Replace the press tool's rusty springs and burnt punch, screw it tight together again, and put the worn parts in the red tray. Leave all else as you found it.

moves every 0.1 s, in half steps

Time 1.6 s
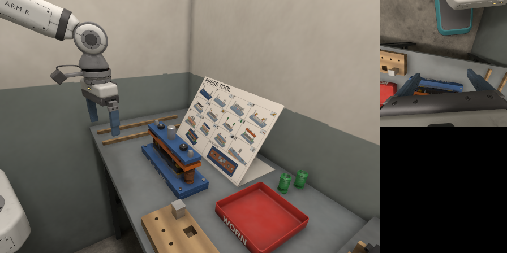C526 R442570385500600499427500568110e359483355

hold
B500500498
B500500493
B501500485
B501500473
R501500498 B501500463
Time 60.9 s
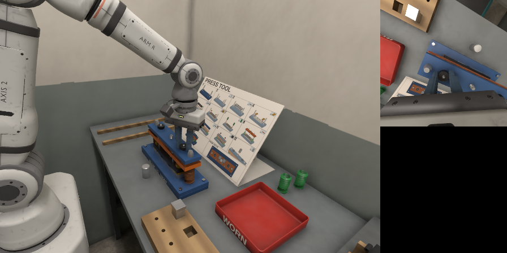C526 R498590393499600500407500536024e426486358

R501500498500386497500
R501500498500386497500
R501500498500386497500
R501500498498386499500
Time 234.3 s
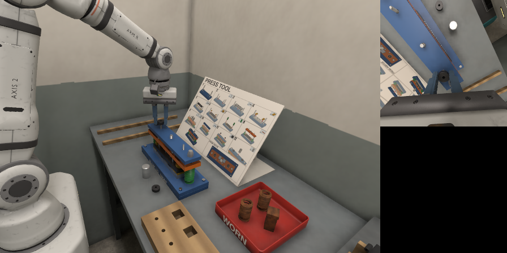C526 R477586427500600500400500497025e421486366

R500508500
hold
hold
R500504500
R500510500
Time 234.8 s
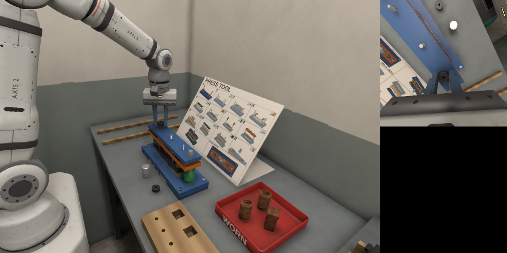C526 R477587427500600500400500497025e421486367

R500514500
R500512500500508500500
R498506499500546500500
R497504500500586500500
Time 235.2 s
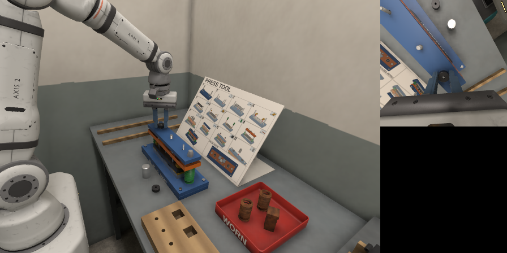C526 R477589427500600500401500511025e422486367

R497504500500608500500
R497504500500612503500
R499504502502612501500
R499504502500612500500
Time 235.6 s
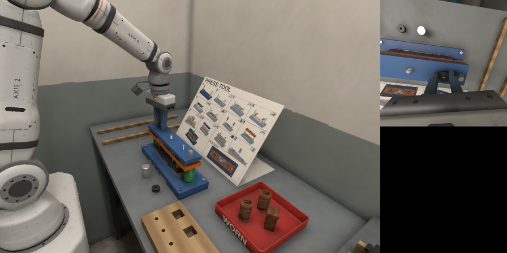C526 R477589427500600500438500578025e422486367

R499504502500614503500
R499504502502614501500
R500504500502614501500
R500504500502612501500
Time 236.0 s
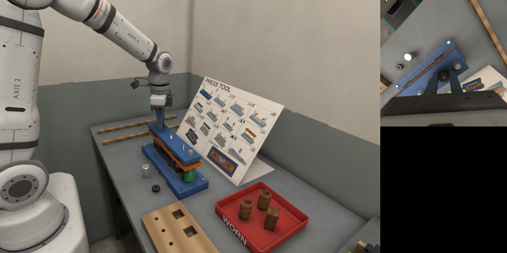C526 R476589428500600500515500599025e422487368

R500504500502612501500
R500504500502614501500
R500504500502614501500
R500504500502612501500
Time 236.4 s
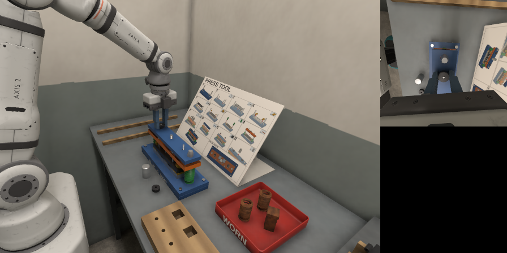C526 R477589428500600500583500556025e422487368

R500504500500612500500
R500504500500614500500
R500504500502614501500
R500504500502606501500
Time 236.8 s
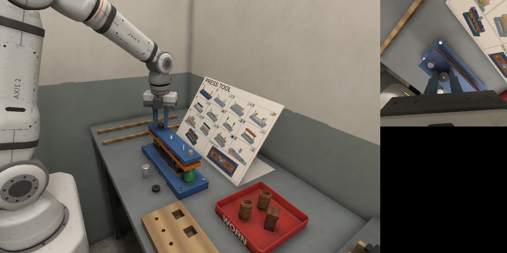C526 R477589428500600500598500478025e422487368

R498504499500568500500
hold
hold
hold
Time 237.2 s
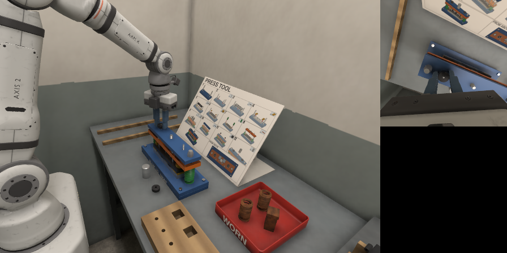C526 R477589428501600500587499450025e422487368

R498504499500500503510
R498504499500500503508
hold
R498504499500500500500
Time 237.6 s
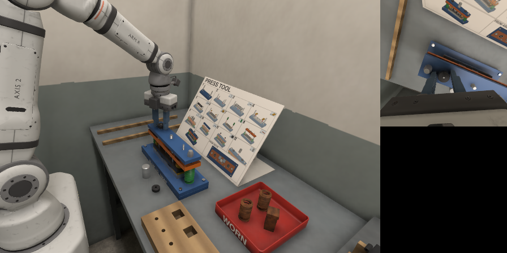C526 R477590428500600500587500450033e422487368

R500500500
hold
R500498500500476500500
R500498500500432500500
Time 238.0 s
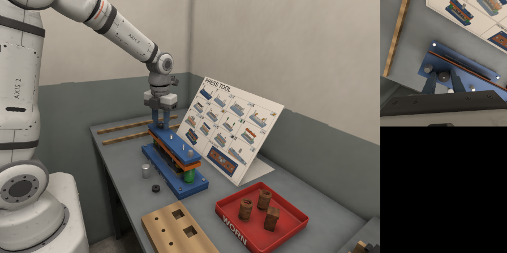C526 R477590428500600500592500462033e422487368

R500498500500398500500
R500500500500386500500
R500500500500386500500
R500500500501386498500
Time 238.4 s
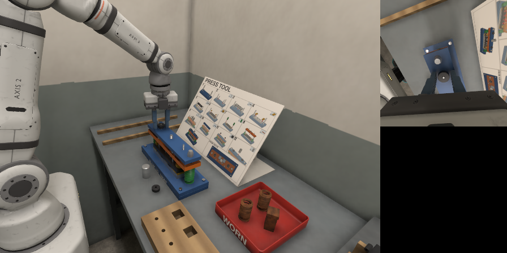C526 R477590428499600500591500542033e422487368

R500500500501386498500
R500500497498386499500
R500498500498386499500
R500498500500386500500
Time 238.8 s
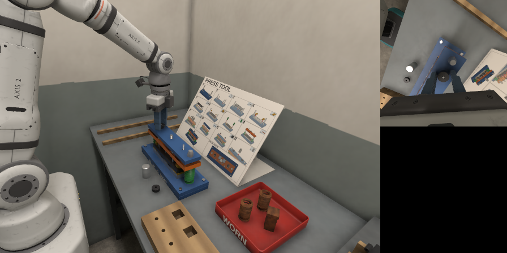C526 R477590428500600500530500595033e422487368

R500500500500386500500
R500500500500386500500
R500500500500386500500
R500498500500386500500
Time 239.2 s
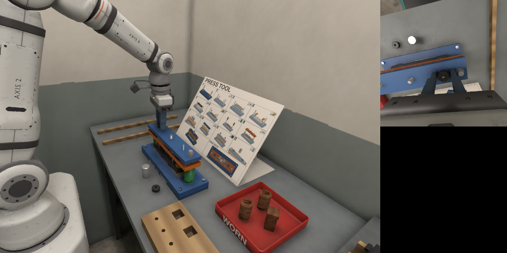C526 R477590428500600500449500586033e422487368

R498500499500386500500
R498500499501386498500
R500500500501386498500
R501498498498386499500
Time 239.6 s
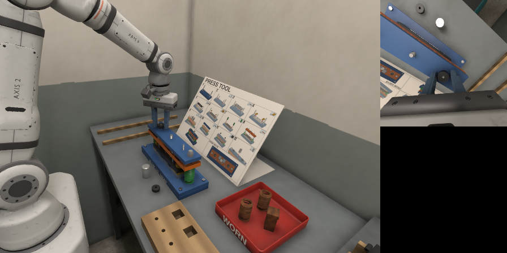C526 R477590428500600500402500520033e422487368

R500498500498386499500
R500500500500386500500
R500500500501386498500
R500500500501386498500
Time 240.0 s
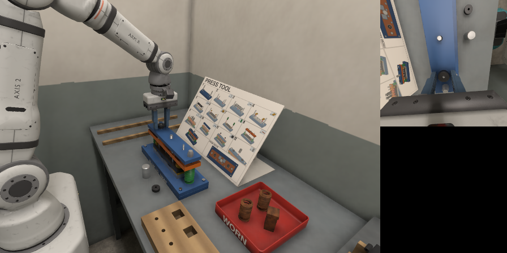C526 R477590428500600500420500440033e422487368

R500498500500386500500
R500498500498386499500
R500500500498386499500
R498500499500386500500
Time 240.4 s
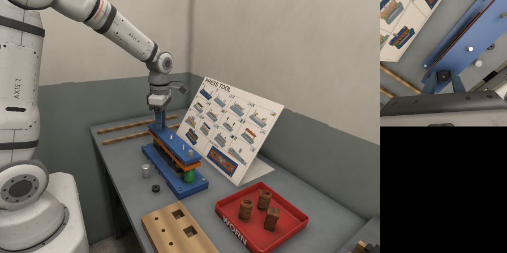C526 R477589428500600499491499400033e422487368

R500498500500386500500
R500498500501386498500
R500500500501412498500
R500500500500456500500
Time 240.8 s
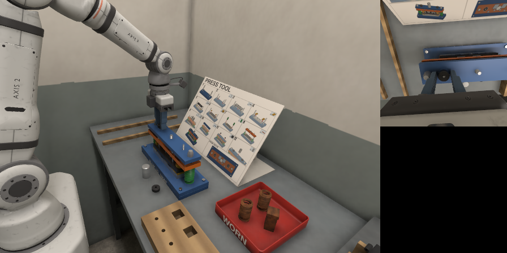C526 R477589428501600500554500416033e422486367

R500500500
hold
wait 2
R500500500500500500467
hold
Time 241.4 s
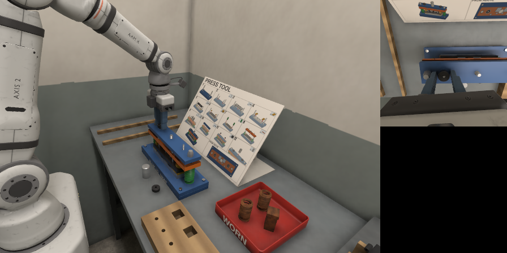C526 R477589428500600500559500419033e422487367

hold
hold
hold
hold
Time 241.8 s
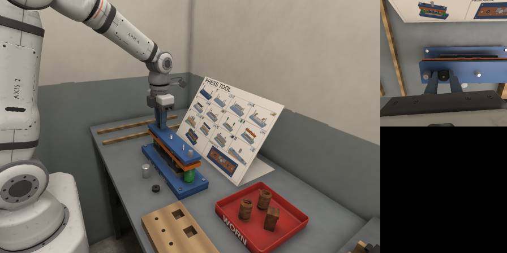C526 R477589427500600500559500419025e422487367

R500500500500508500500
R500500500500546500500
R500500500502588501500
R500500500502610501500
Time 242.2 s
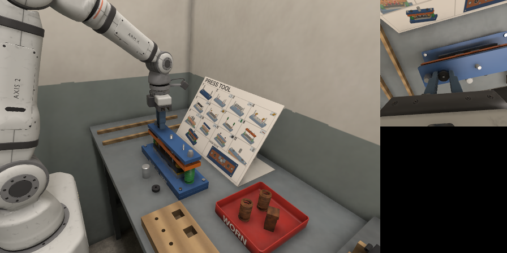C526 R477589428500600500530500404025e422487367

R500500500500614500500
R500500500500614500500
R500500500502614501500
R500500500502614501500
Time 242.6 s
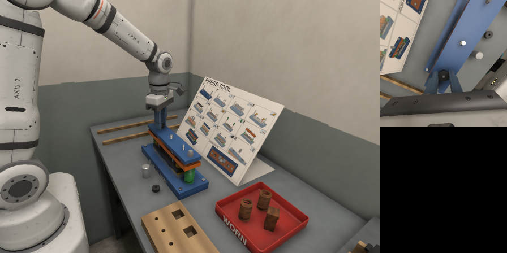C526 R477589428500600500449500414025e422487367

R500500500502614501500
R500500500500614500500
R500500500500614500500
R498500499502614501500
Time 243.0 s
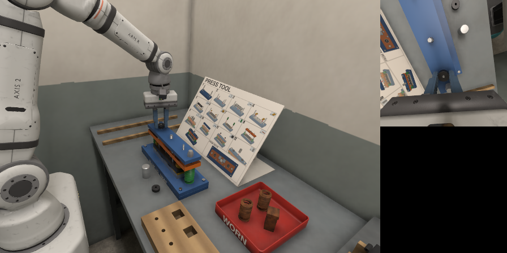C526 R477589428500600500402500480025e422487368

R498500499502614501500
R498500499500614503500
R498500499500614503500
R498500499500614503500
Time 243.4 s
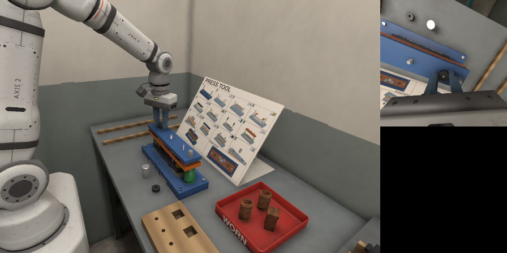C526 R477590428500600500420500560024e422487367

R498500499500614503500
R498500499502614501500
R498500499502616501500
R498500499502614501500
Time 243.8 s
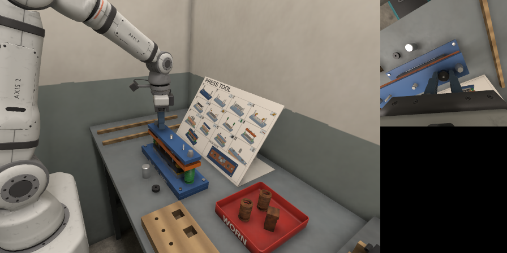C526 R477590428500600500491500600024e422487368

R498500499502614501500
R498500499502614501500
R498500499502614501500
R498500499502614501500
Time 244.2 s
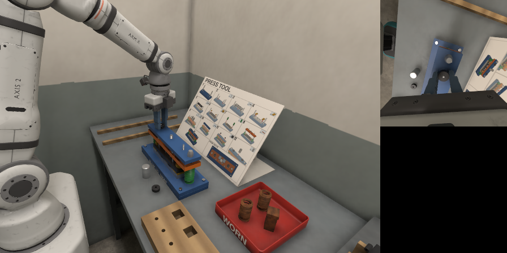C526 R477590427500600500568500574024e422487368

R500500500502614501500
R500500500502614501500
R500500500500616500500
R500500500500616500500
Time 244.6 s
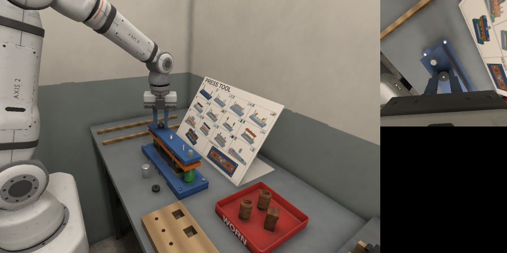C526 R477590427500600500600500499024e422487367

R500500500502606501500
R500500500500566500500
R500500500500526500500
hold
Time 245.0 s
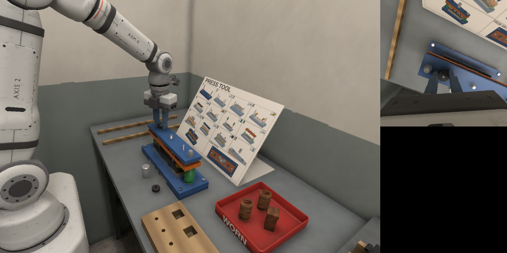C526 R477590427500600500587500450024e422487367

hold
R500500500500500500510
R500500500500500500509
hold
hold
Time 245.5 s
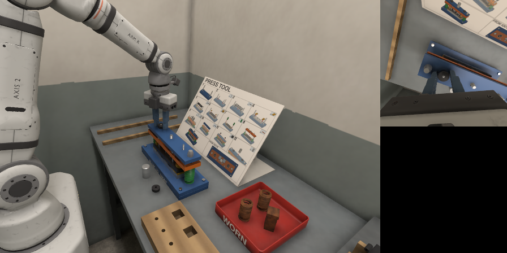C526 R477590427501600500586500450034e422487367

R500498500500492500500
R500498500500452500500
R500500500500412500500
R500500500500392500500
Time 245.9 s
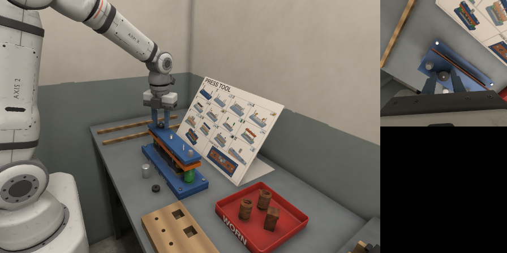C526 R477590428500600500598500481033e422487367

R500500500500386500500
R500500500500386500500
R500500500500386500500
R500500500500386500500
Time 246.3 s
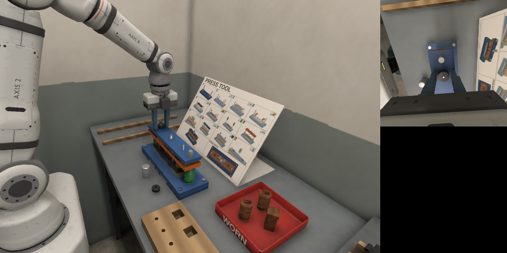C526 R477590428500600500580500559033e422487368

R498500499498386499500
R498500499498386499500
R500498500500386500500
R500498500500386500500
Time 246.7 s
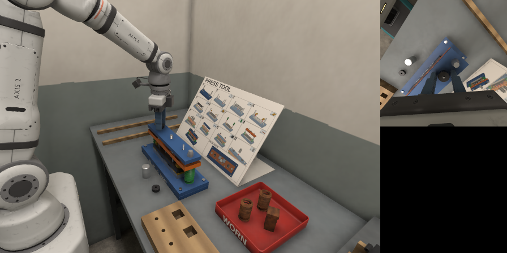C526 R477590428500600500510500600033e422487368

R500500500500386500500
R500500500500386500500
R500500500500386500500
R500500500501386498500
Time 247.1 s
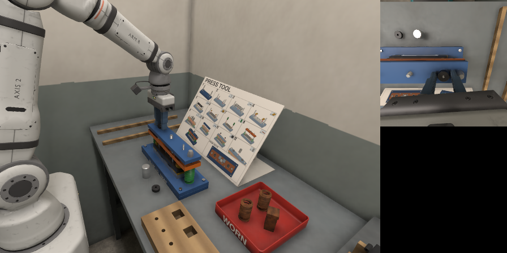C526 R477590428500600500432500574033e422487368

R500500500501386498500
R500500500500386500500
R500500500498386499500
R500500500498386499500
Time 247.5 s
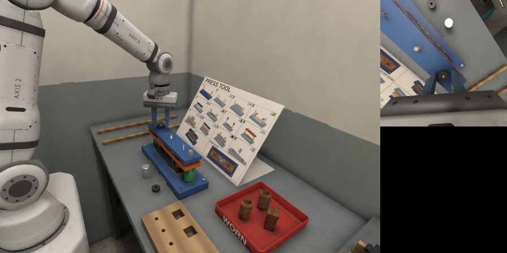C526 R477590428500600500400500499033e422487368

R498498499500386500500
R500498500500386500500
R500500500501386498500
R500500500501386498500
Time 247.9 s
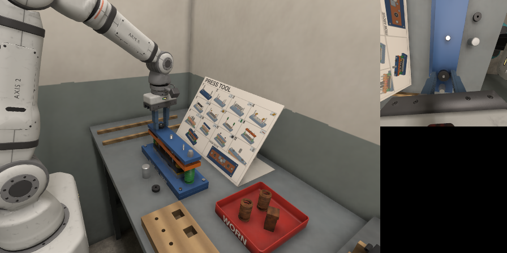C526 R477590428500600500434500425033e422487368

R500500500500386500500
R500500500500386500500
R500500500500386500500
R501498498501386498500
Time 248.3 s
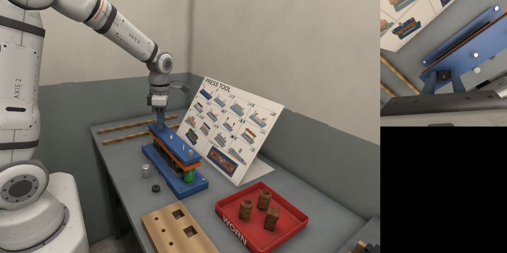C526 R477590428500600500501500400033e422487368

R501500498501392498500
R500500500500432500500
R500500500500474500500
hold
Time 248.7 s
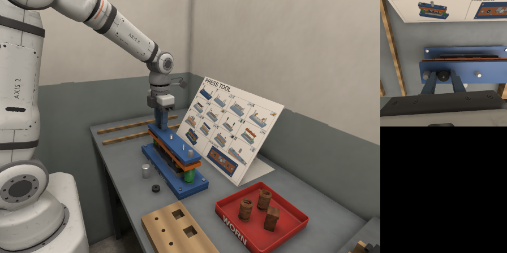C526 R477590428500600500559500419033e422487368

hold
R500500500500502500467
hold
hold
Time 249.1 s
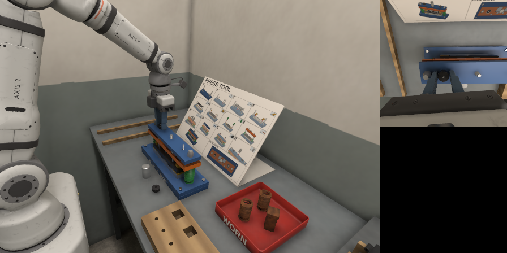C526 R477590428500600500559500419025e422487367

hold
R500498500500508500500
R500498500500546500500
R500498500500588500500
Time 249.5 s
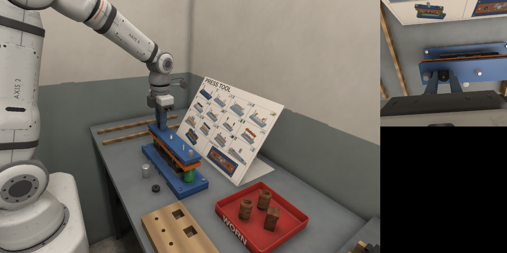C526 R477590428500600500547500412024e422487367

R500498500500610500500
R500498500500614500500
R500498500500614500500
R500498500499614502500
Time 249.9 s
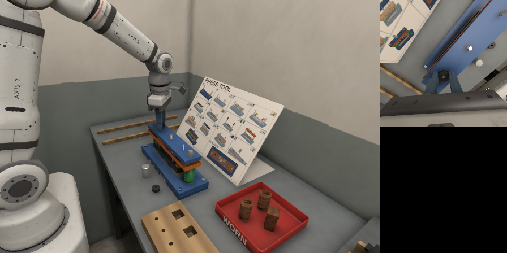C526 R477590428501600500468500405024e422487367

R500498500500614503500
R500498500502614501500
R500498500500614500500
R500498500500614500500
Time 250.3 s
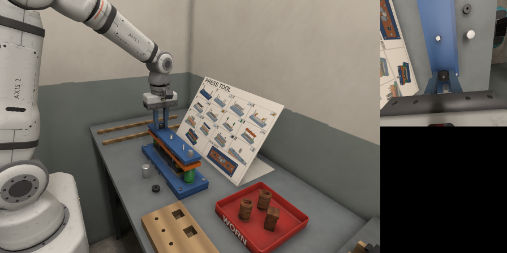C526 R477590428500600500408500460024e422487368

R500498500500614500500
R500498500502614501500
R500500500502614501500
R500500500502614501500
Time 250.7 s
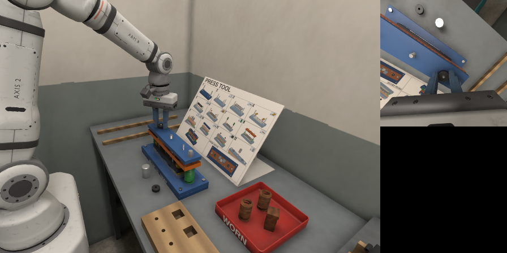C526 R477590428500600500409501542024e422487368

R500498500500614503500
R500498500500614503500
R500498500502614501500
R500498500502614501500
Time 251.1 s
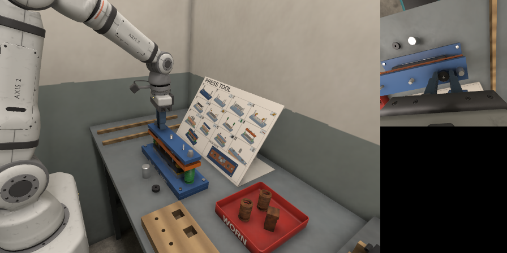C526 R477590428500600499470501595024e422487368

R500500500502616501500
R500500500502616501500
R500498500502614501500
R500498500502614501500
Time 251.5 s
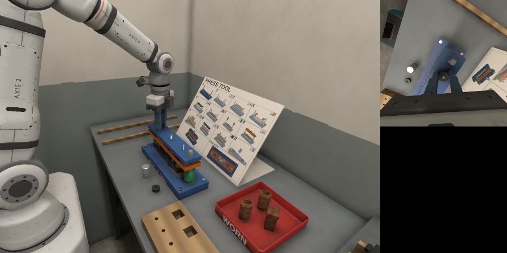C526 R477590428500600499542501591024e422487368

R500498500502614501500
R500498500500614500500
R500500500500614500500
R500500500500614500500
